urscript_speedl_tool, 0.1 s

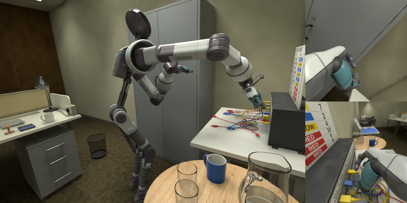R 688 328 922, 41 81 -42, -71 0 -70, 0, tips 24 44 134, 33 71 137, 9 55 81. L 351 92 1361, 94 34 -2, -2 0 -100, 7, tips 24 -39 133, 27 -78 135, 9 -54 93. Base. Camera 1251, -2 24 97, 100 7 0

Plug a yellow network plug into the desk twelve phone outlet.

speedl(in_tool([0.000, 0.000, 0.000, 0.00, 0.00, 0.00]), a=5) # right
rq_move(251) # right
set_thumb([0.000, -0.043, 0.016]) # right
set_index([-0.004, 0.047, 0.014]) # right
set_middle([0.000, -0.007, 0.029]) # right
speedl(in_tool([0.000, 0.000, 0.000, 0.00, 0.00, 0.00]), a=5) # left
rq_move(241) # left
set_thumb([0.000, 0.000, 0.000]) # left
set_index([0.000, 0.000, 0.000]) # left
set_middle([0.000, 0.000, 0.000]) # left
set_base([0.000, 0.000, 0.00])
